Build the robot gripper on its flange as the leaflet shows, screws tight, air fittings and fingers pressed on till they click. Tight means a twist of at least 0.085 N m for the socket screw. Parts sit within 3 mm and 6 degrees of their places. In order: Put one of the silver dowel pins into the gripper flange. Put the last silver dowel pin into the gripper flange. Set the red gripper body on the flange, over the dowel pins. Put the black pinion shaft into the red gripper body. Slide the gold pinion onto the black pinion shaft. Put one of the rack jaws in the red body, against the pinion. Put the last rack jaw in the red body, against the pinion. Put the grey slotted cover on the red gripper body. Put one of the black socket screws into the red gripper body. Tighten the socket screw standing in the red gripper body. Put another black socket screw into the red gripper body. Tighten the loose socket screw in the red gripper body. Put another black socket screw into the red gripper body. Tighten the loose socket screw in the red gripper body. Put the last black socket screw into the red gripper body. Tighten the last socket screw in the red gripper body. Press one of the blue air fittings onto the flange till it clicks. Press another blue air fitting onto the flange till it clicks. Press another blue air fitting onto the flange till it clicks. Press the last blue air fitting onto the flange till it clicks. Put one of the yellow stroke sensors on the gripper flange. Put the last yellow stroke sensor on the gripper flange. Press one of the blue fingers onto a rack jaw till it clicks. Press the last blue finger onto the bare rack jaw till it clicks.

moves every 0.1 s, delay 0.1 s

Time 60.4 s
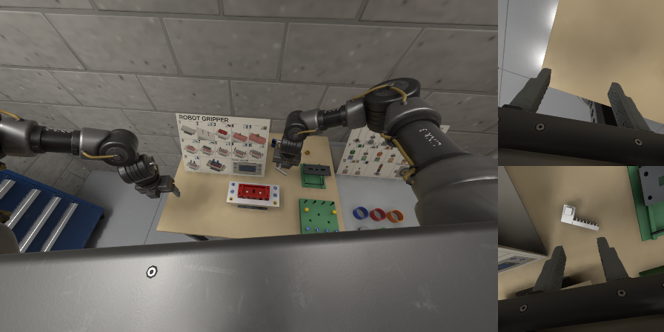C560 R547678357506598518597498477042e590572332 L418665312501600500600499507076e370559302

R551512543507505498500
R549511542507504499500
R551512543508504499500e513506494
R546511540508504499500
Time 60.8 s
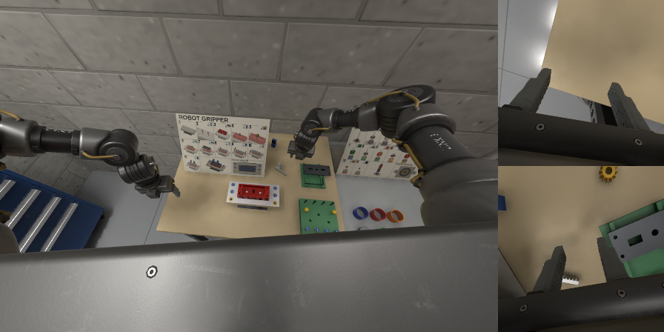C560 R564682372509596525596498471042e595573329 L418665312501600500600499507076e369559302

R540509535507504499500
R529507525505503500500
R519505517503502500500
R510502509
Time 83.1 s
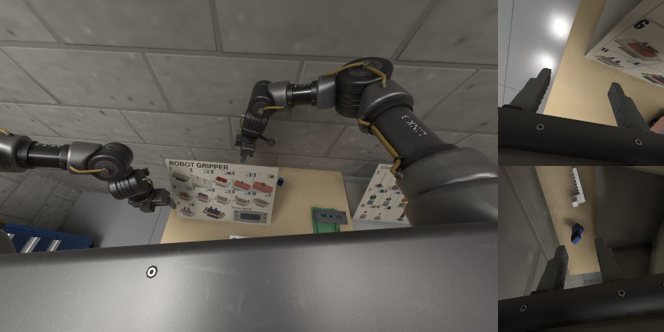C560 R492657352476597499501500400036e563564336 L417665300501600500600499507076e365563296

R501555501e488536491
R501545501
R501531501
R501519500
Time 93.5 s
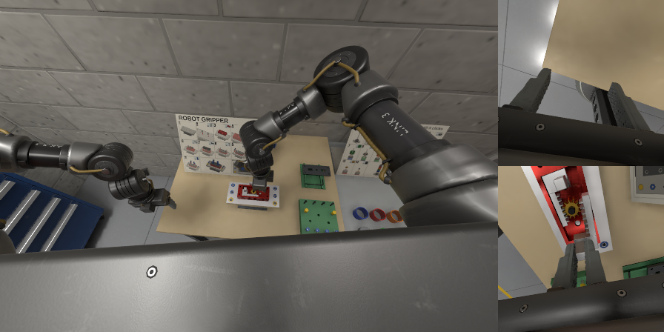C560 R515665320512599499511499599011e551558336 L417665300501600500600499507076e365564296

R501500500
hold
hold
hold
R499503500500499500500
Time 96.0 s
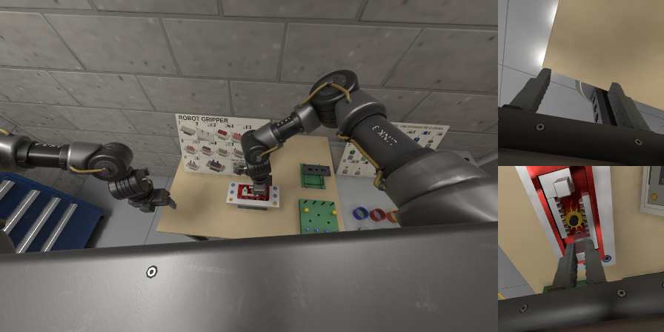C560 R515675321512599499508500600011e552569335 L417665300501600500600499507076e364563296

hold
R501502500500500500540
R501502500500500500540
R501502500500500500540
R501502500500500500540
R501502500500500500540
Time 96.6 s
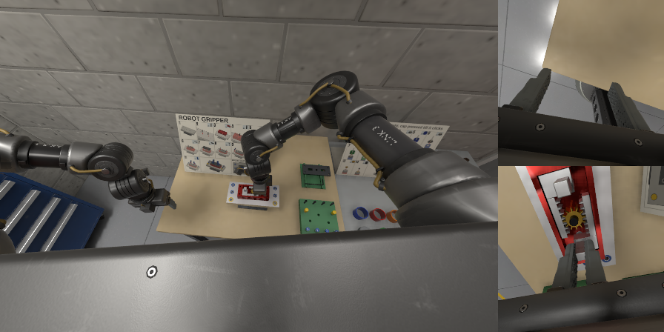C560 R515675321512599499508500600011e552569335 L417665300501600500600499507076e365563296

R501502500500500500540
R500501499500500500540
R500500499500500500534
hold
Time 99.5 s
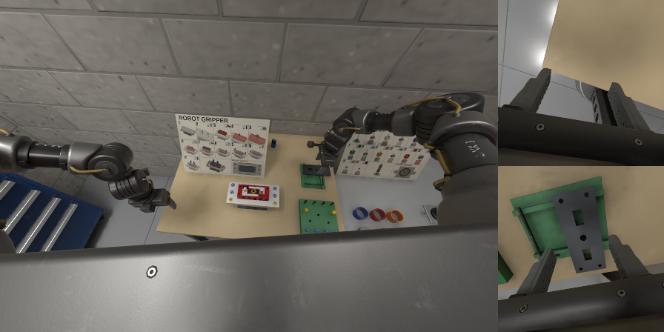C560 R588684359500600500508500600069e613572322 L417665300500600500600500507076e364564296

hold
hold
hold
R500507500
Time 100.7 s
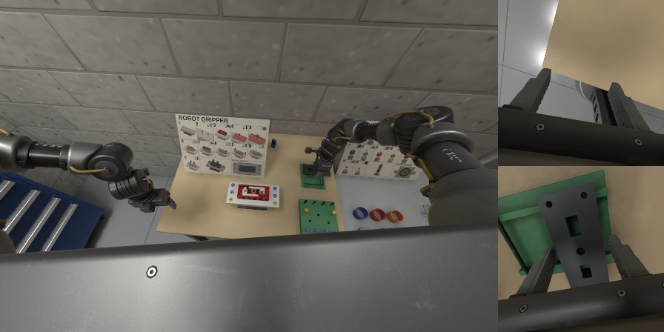C560 R589696359500600500509500600069e608581322 L417665300501600500600499507076e364563296

R500500500500500500460
R500500500500500500460
R500500500500500500460
R500500499500500500460
R500499500500500500490
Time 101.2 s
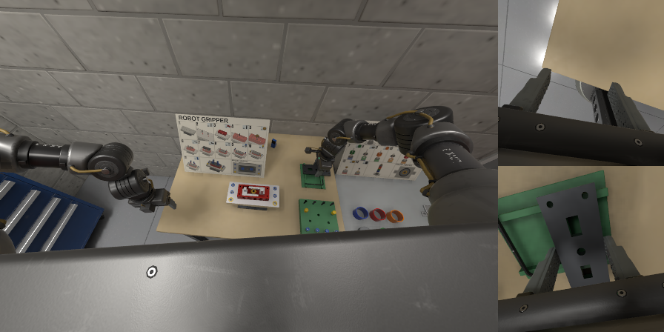C560 R589696359500600500509500600058e608581322 L417665300501600500600499507076e364564296

R500499500500500500490
R500498500500500500490
R500492500
R497484499
R485479496
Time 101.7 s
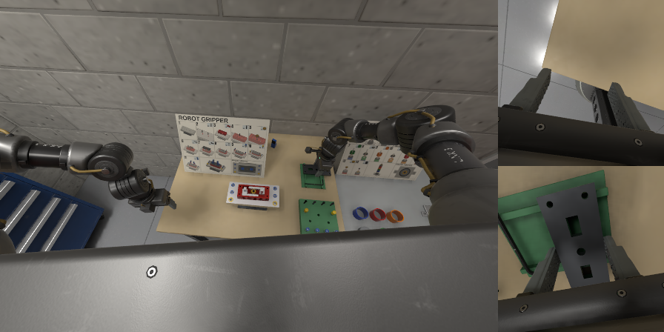C560 R588693359500600500509500600058e609579321 L417665300500600500600500507076e364563296

R469478491
R453479487
R442479484
R437479483
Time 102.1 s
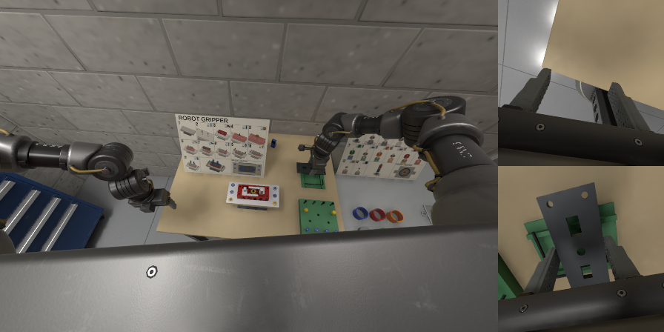C560 R572685354500600500509500600058e607574324 L417665300500600500600500507076e364564296

R435479483
R436479482
R436479482
R436479483
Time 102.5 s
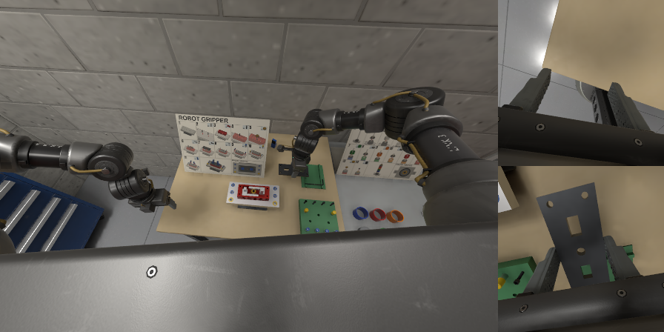C560 R547677347500600500509500600058e594573330 L417665300500600500600500507076e364563296

R437480483e453493514
R437480483
R438479483
R444481484
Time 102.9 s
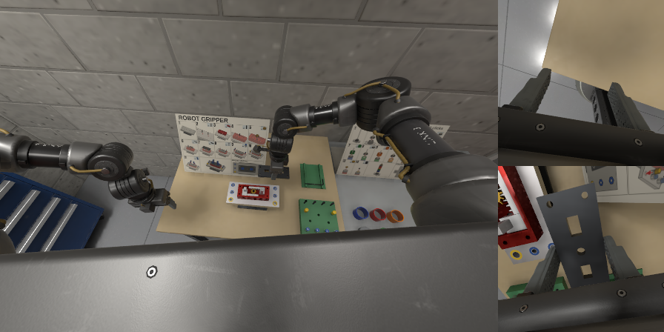C560 R522669341500600500509500600058e575570335 L417665300501600500600499507076e365563296

R452484486
R466489490
R479493494
R491497498
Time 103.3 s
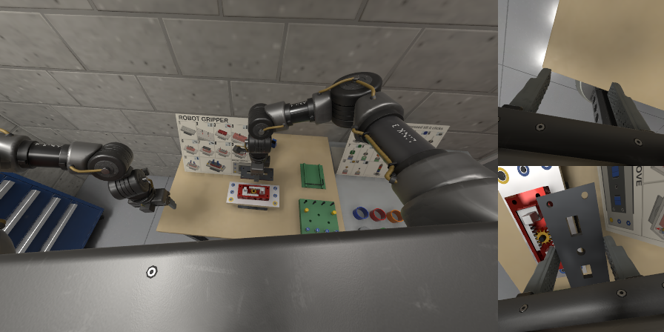C560 R508664337500600500509500600058e563569336 L417665300501600500600499507076e365563296

hold
R500499500
hold
hold
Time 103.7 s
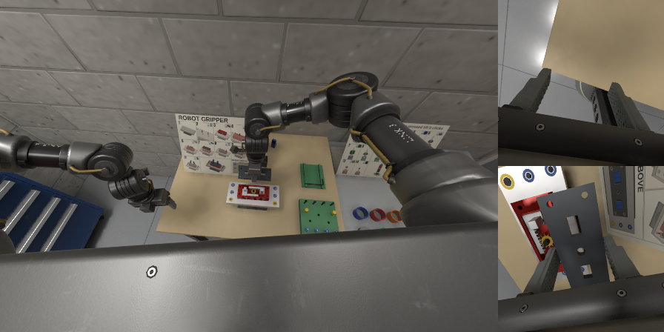C560 R507664336500600500509500600058e561569335 L417665300501600500600499507076e364563296

hold
R499500493
R499500485
R498501475
R498502469500499500500
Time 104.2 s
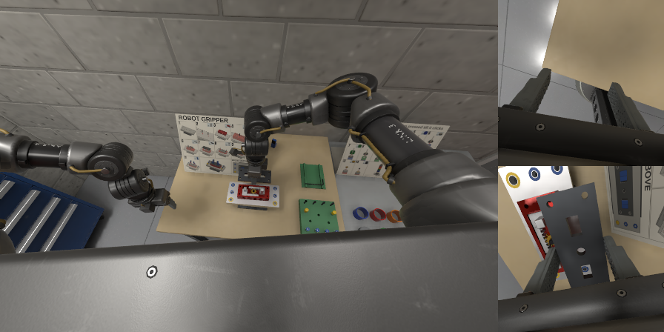C560 R506664331500600500509500600058e561570335 L417665300501600500600499507076e364563296

R497506469
R498509475
R499512486
R500513495
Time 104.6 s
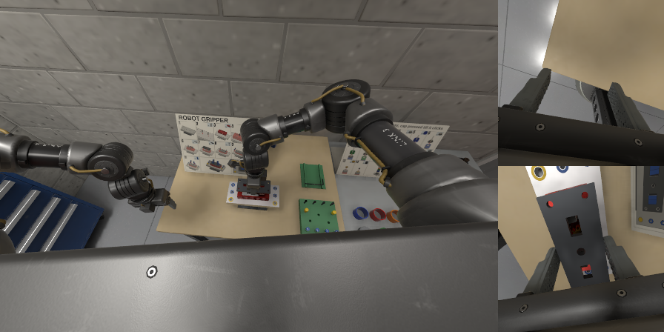C560 R505668322500600500508500600058e559574334 L417665300501600500600499507076e365563296

R500511499
R500507500
R500504500
hold
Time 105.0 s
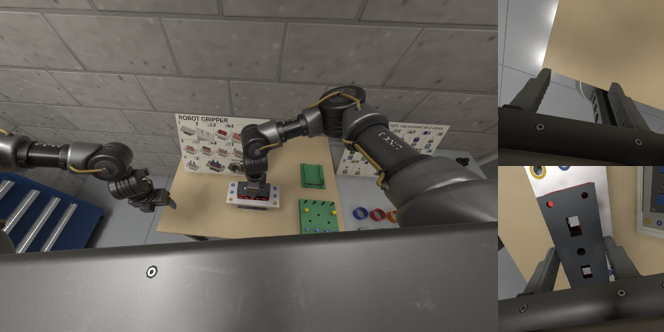C560 R505671322500600500508500600058e559576333 L417665300501600500600499507076e364563296

hold
hold
R500503500
R500506500
R500510499
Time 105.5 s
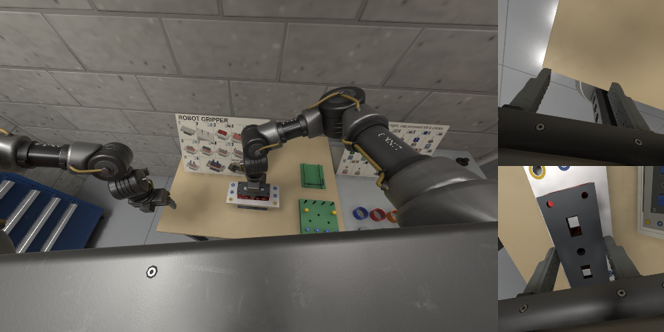C560 R505672322500600500508500600058e559577333 L417665300501600500600499507076e364563296

R500510499
R501509499
R500507500
hold
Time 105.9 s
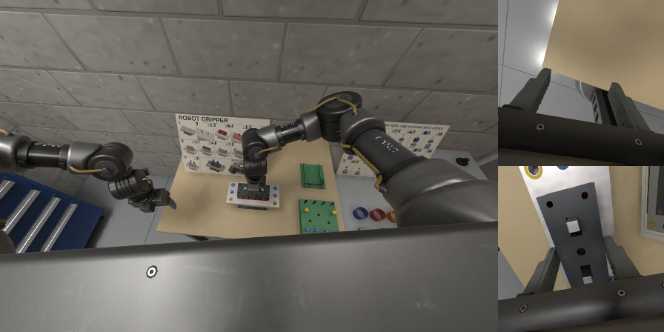C560 R505676321500600500508500600058e558580332 L417665300501600500600499507076e365563296

hold
hold
R500501500500501500512
hold
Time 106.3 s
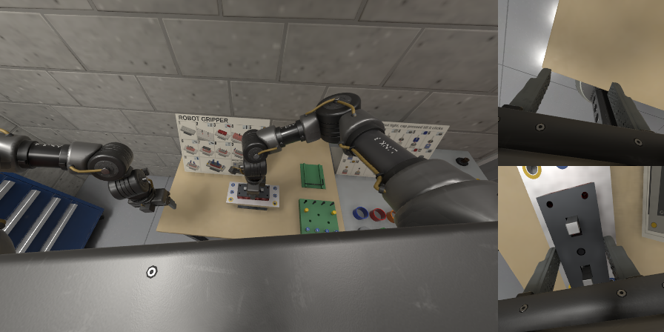C560 R505677322500600500508500600060e558580332 L417665300501600500600499507076e364563296

hold
hold
R500495500
R500487500
R503480500500499501500
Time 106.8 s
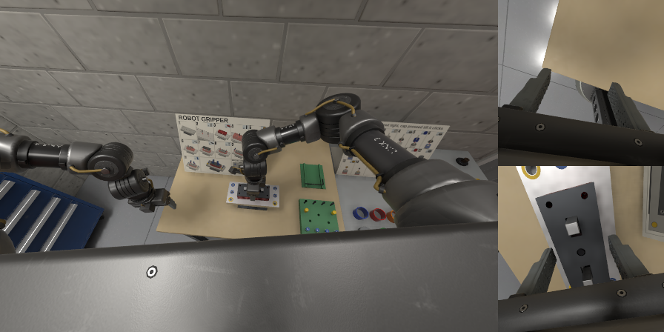C560 R505676322500600500509500600070e558579333 L417665300501600500600499507076e364563296

R507479498500498500500
R520485497500495500500
R537496495500491500500
R554505494500486500500
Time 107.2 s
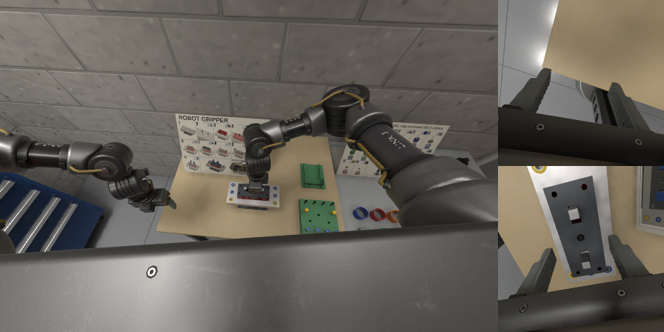C560 R510669321500600500504500600070e566575334 L417665300501600500600499507076e365563296

R563509492500484500500e557499495
R568510491500483500500e562497491
R568509491500483500500
R566509491500484500500
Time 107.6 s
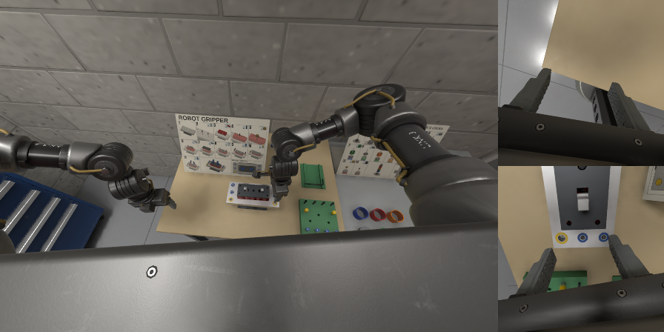C560 R534672318500600501483499598070e590574331 L417665300501600500600499507076e364563296

R564509491500484500500
R558509492500485500500
R548509494500488500500
R533510496500492499500
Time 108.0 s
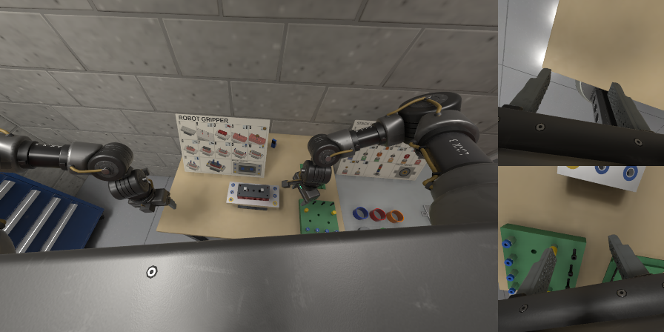C560 R558676315499600501462499593070e612574321 L417665300501600500600499507076e364563296

R517511498500496499500
R505508500
R500504500
hold
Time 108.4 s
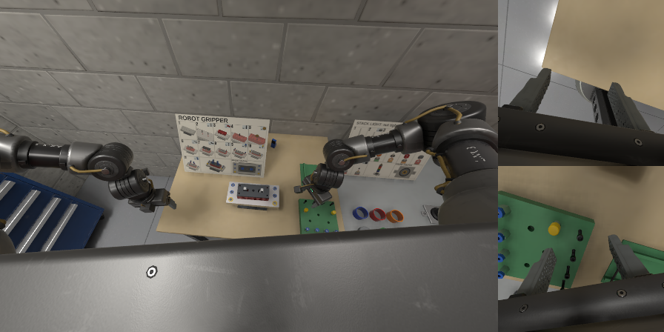C560 R565679314500600501457499590070e616575318 L417665300501600500600499507076e364563296

hold
hold
R500509499500500500460
R499517499500500500460
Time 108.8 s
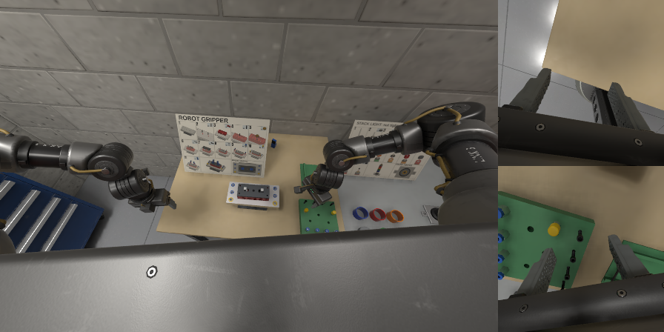C560 R565680314500600501457499590070e616576318 L417665300500600500600500507076e364563296

R500520499499500500460
R500516500500500500461
R500510500
hold
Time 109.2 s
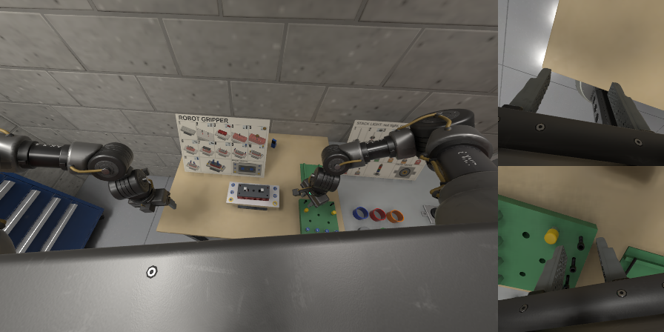C560 R565687314500600500457500590029e615580317 L417665300501600500600499507076e364563296

hold
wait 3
R500500500500500500478
hold
hold
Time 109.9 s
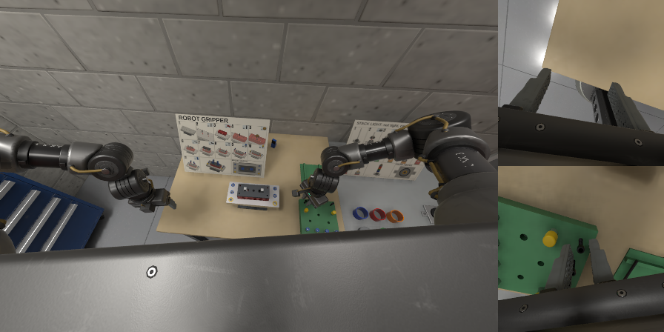C560 R565687314500600501457500590022e615581317 L417665300501600500600499507076e364563296

hold
hold
hold
R501496500
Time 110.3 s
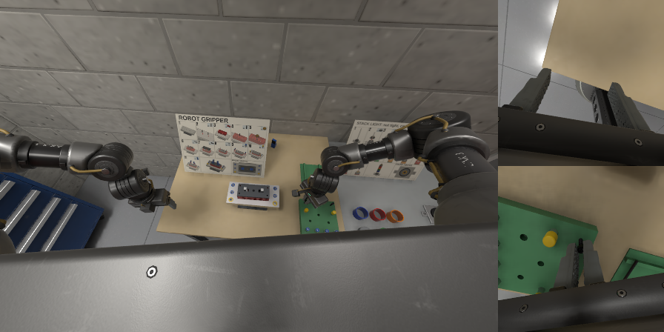C560 R565687314500600501457500590008e615581317 L417665300501600500600499507076e364563296

R500489500
R500479500e503483505
R500471499
R493469501500496500500
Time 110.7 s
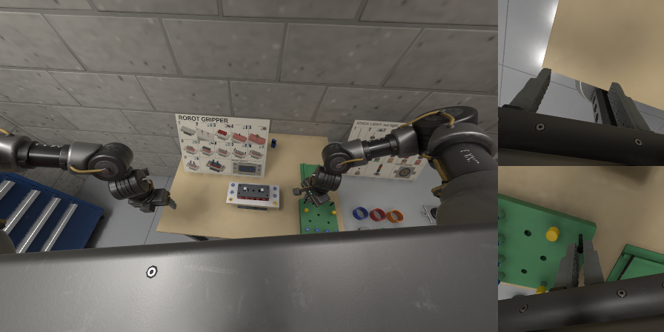C560 R565680314500600501457499590008e616575319 L417665300500600500600500507076e364563296

R481473504499490500500
R465477509499482500500
R453478513500475500500
R445478514500470499500
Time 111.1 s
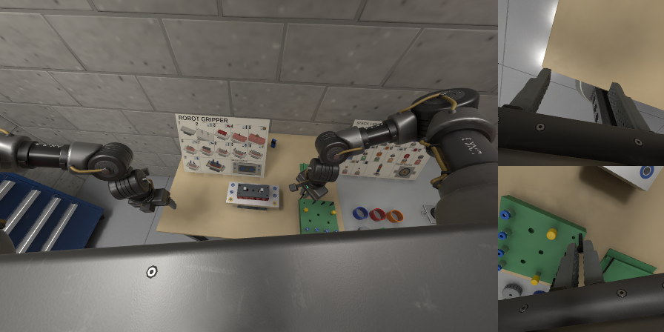C560 R553670317499600500439499579008e605569326 L417665300500600500600500507076e364563296

R443477515500468499500
R444477514500469500500e442480521
R449479513500472500500
R455483511500475500500
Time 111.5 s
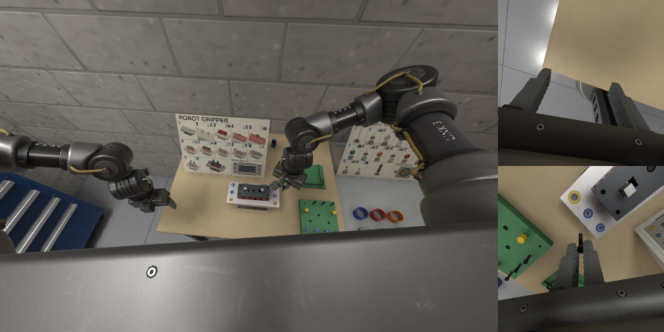C560 R532661322500600500412500547008e583562335 L417665300501600500600499507076e365563296

R464488509500480500500
R477496506500487501500
R489503503500494501500
R498506501
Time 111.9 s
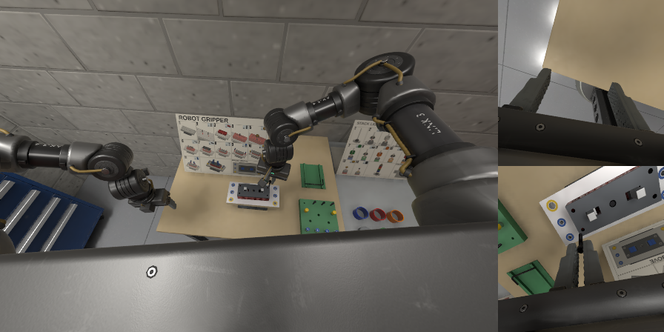C560 R522659325500600500404500529008e574560337 L417665300501600500600499507076e365563296

R500504500
hold
hold
hold
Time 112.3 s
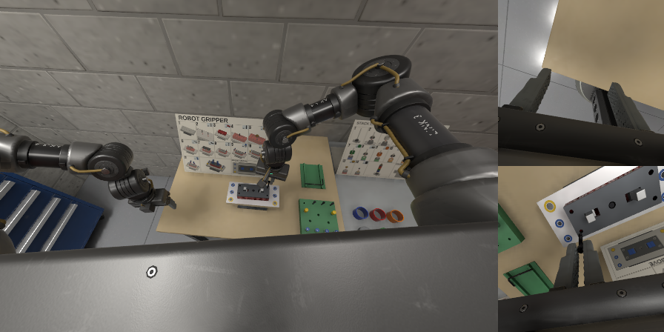C560 R521660325500600500404499529008e573561337 L417665300500600500600500507076e364563296

R499505500
R499510500
R500512499
R500510499500499500500
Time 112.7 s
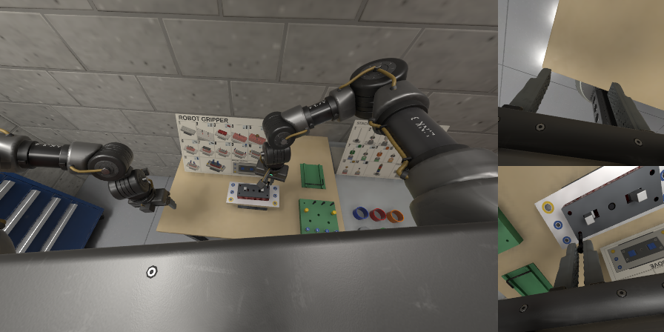C560 R521663325500600500404500529008e573562336 L417665300501600500600499507076e364563296

R500508500
R500507500
R500505500
hold
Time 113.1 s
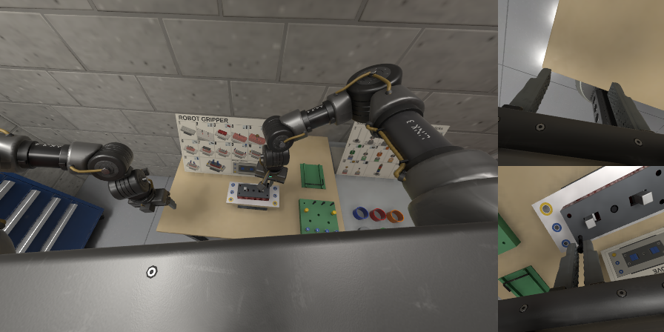C560 R521666325500600500404500528008e572565336 L417665300501600500600499507076e365563296

hold
hold
R501505499
R501511499
R501516499
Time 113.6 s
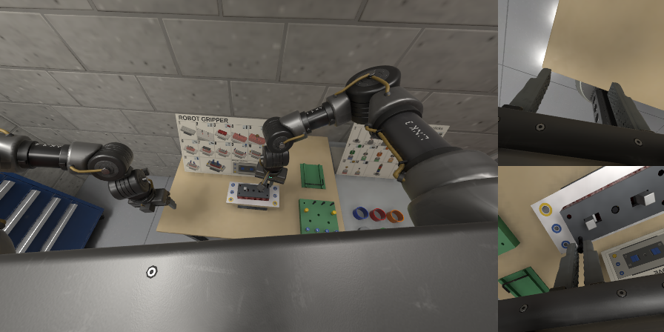C560 R521667325500600500404500528008e572566336 L417665300501600500600499507076e365563296

R501516500
R501514499
R501510500500504500500
R500505500500523500500
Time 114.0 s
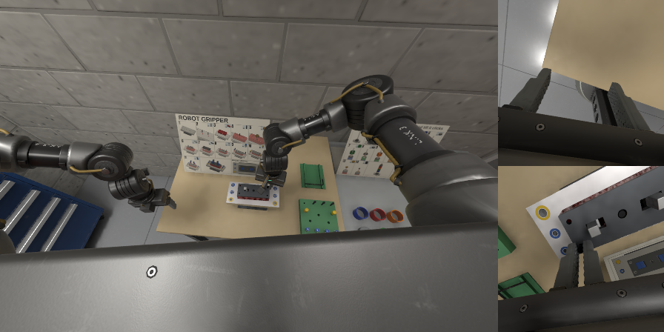C560 R521673325500600500404500529008e572571335 L417665300501600500600499507076e364563296

R500502500500544500500
R500502500500556500500
R500502500500559500500
R500502500500560500500
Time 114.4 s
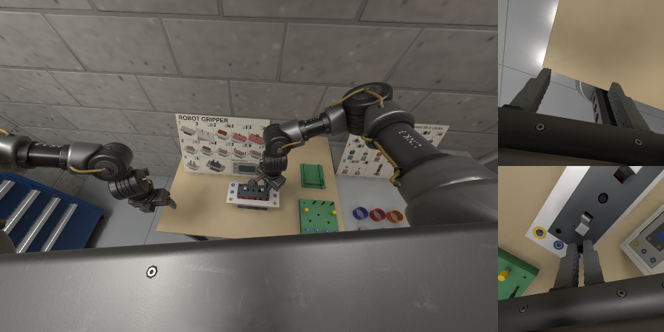C560 R521673325500600500443500582008e574575334 L417665300501600500600499507076e364563296

R500502500500560500500
R500502500500560501500e504511496
R500502500500560501500
R500502500500560500500e500502499
